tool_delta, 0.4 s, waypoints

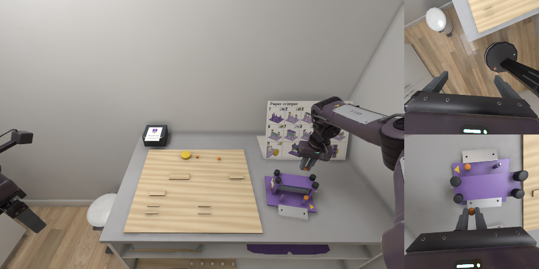R 427 607 518, -1 100 -1, -99 -1 17, 15. L -385 387 203, 0 100 0, 89 0 -45, 110. Base. Camera 738, 0 64 77, 100 0 0

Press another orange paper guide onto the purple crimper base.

R497497530501499500494 L500499500500500500500 B500500500
